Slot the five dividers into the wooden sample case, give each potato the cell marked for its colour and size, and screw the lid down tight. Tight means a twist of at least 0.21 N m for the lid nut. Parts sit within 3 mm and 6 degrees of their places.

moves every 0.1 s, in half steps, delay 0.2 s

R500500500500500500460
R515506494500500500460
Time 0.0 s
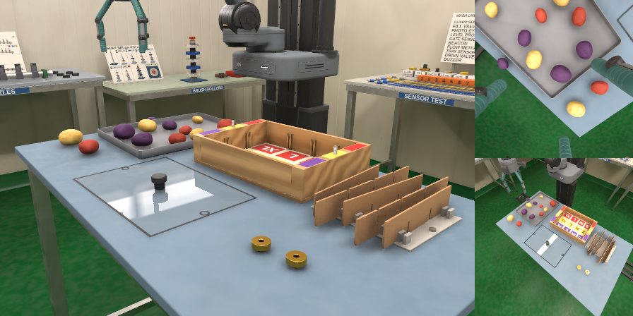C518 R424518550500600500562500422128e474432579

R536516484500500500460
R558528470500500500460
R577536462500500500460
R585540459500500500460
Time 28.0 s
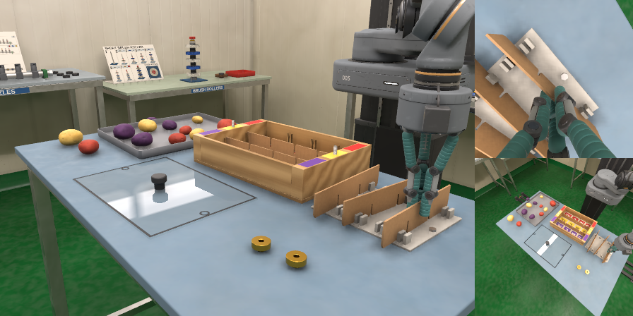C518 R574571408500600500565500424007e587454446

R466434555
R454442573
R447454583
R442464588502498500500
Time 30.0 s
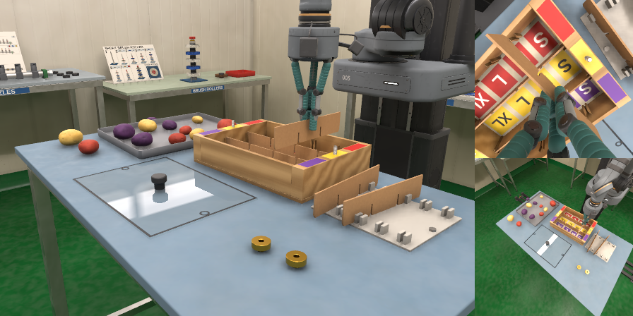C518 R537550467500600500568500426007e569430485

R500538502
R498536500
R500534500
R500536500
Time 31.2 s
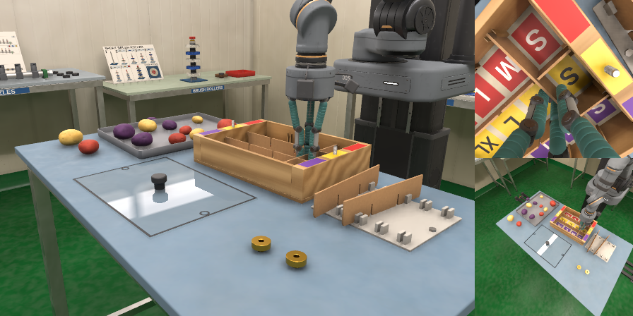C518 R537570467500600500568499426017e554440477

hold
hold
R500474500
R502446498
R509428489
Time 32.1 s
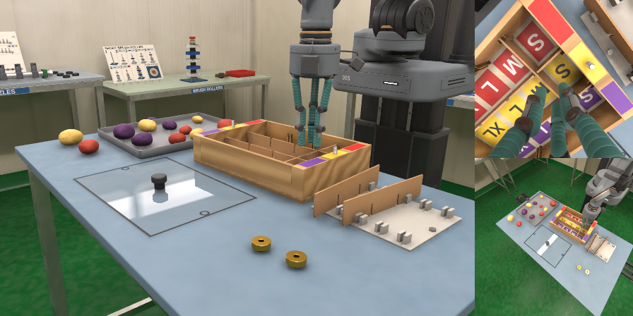C518 R538556465500600499567500426022e566432482

R560494410500508500500
R560506410498508500500
R560514412498508500500e534524449
R558520414498508498500e532530447
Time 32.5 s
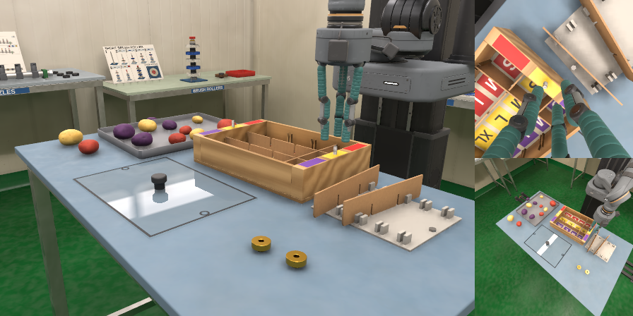C518 R549551447500600501563501422031e576432476

R553524419498508500500e526530448
R539524440498506500500
R524522460
R512512481
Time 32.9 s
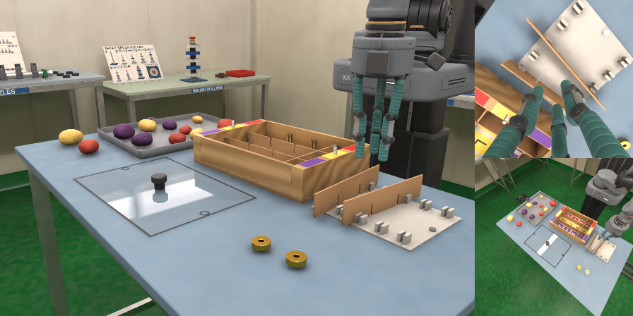C518 R561554429500600501558501418031e583438464

hold
hold
hold
R498520500
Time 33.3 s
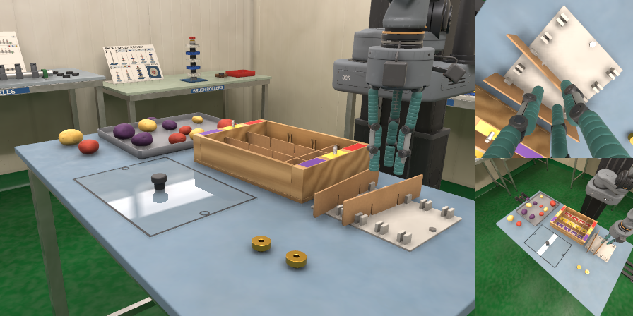C518 R565557424500600501557501418031e584441460

R500540500
R500550498
R500548498
R500542500
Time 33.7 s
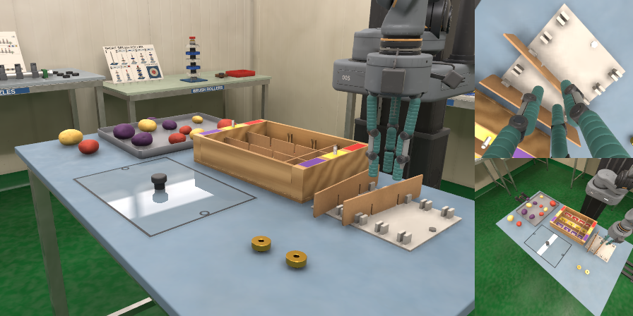C518 R565562424500600500557500418031e583443458

R500532502
R500518502
R500506500
hold
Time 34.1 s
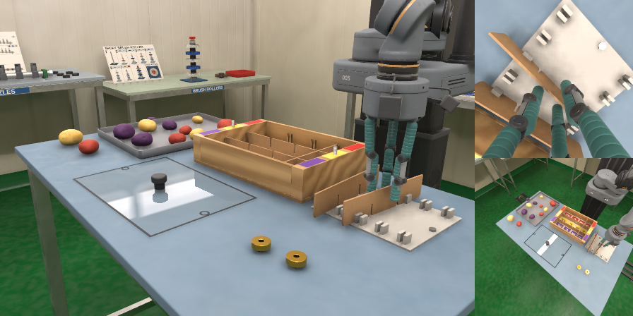C518 R565571424500600500557500418031e580448453

R500500500500500500469
hold
hold
hold
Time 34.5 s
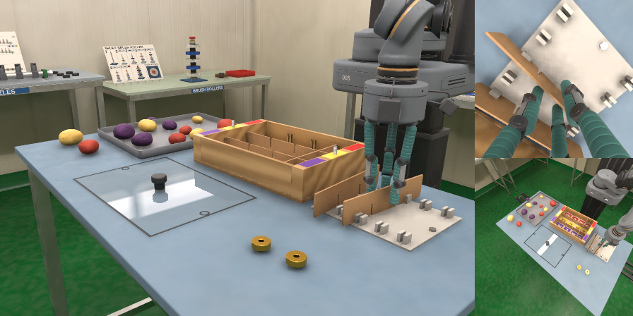C518 R565572424500600500557500418030e580448453

hold
hold
R500500500
hold
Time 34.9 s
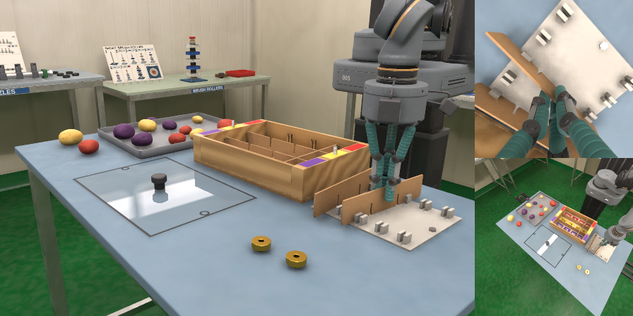C518 R565572424500600500557500418009e580448453

hold
hold
R500472502
R495442506
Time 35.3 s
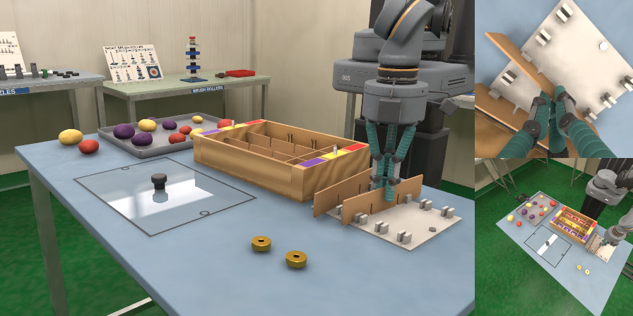C518 R565572424500600500557500418008e580449453

R485422523
R471416541500498500500
R457426560500496500500
R446446575502494498500
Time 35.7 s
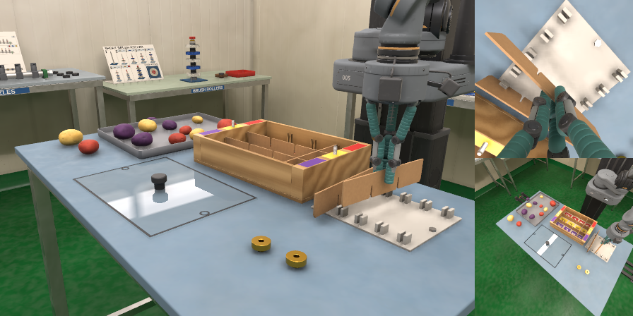C518 R563561425500600500557500418007e582442459

R439464584504494498500
R434476587504494498500
R434486589502492500500
R434492591502492500500
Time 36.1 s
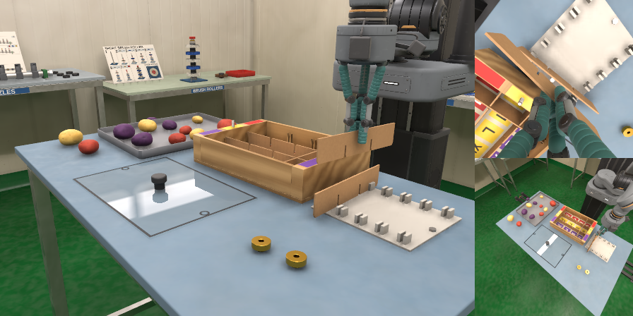C518 R553548440500600499560499420007e579433474

R432498591502494500500
R432506589502494500500
R434512587502494500500e457502527
R441516582502494500500
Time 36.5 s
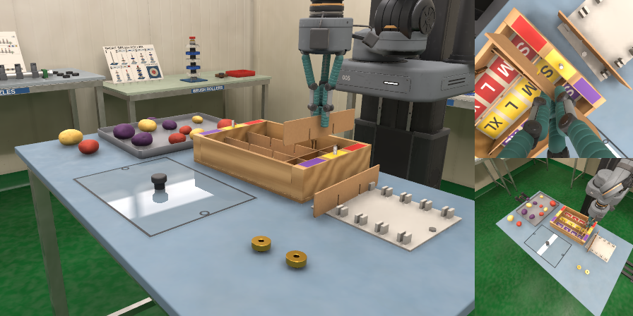C518 R539546460500600499564499423007e572429484

R457518564
R469518543504496502500
R484512520
hold
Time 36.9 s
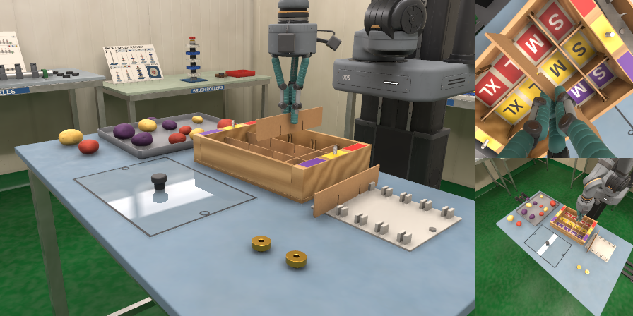C518 R527549477501600499567499426007e562430490

hold
hold
R500516500
R500532502498502500500
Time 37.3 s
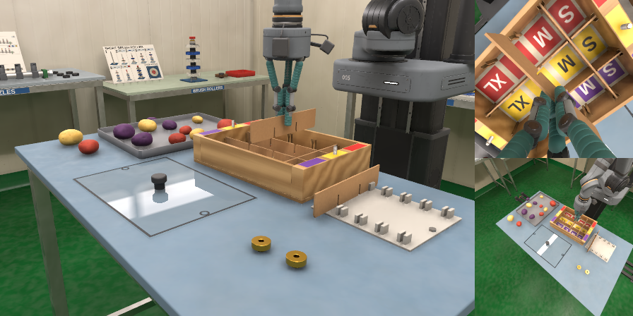C518 R525551479500600501568500427007e560431490

R500538500
R500536500
R500536500
R500536500
